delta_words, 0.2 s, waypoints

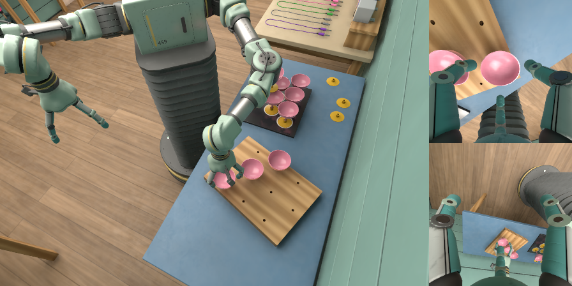R -448 566 457, 0 100 0, 67 0 75, 142, tips 0 -82 147, 71 41 147, -71 41 147. L -31 824 393, 0 100 0, -66 0 -75, 93, tips 0 55 147, 47 -27 147, -47 -27 147. Base. Camera 952, -6 84 54, 100 8 0

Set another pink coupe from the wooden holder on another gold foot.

R right 0 tipaway 0 L down 16 near 1 open 1t500500500i500500500m501500500 B500500500
